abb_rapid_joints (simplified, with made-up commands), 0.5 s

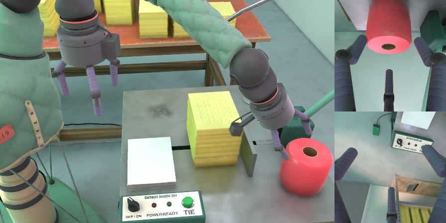R joints -31 26 20 84 -19 62 42, 493 51 317, 0 0 -100, 0 100 0, 102. L joints 9 57 16 42 -55 44 94, 795 370 151, 38 37 -85, -91 34 -25, 80. Torso joints 222. Camera 954 -261 705, -51 59 -62, 76 65 -1
T_ROB_R: MoveAbsJ [-31.1,26.1,19.6,83.7,-19.5,62.5,41.9], v10, fine, tool0;
T_ROB_R: g_MoveTo 101.9;
T_ROB_L: MoveAbsJ [8.7,57.2,16.0,42.3,-54.9,44.4,94.2], v10, fine, tool0;
T_ROB_L: g_MoveTo 80.1;
Set_torso [222.2];

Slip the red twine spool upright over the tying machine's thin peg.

T_ROB_R: MoveAbsJ [-31.1,26.2,19.6,83.7,-19.4,62.6,41.9], v10, fine, tool0;
T_ROB_R: g_MoveTo 102.0;
T_ROB_L: MoveAbsJ [9.2,62.0,13.6,37.5,-54.8,45.3,94.3], v40, fine, tool0;
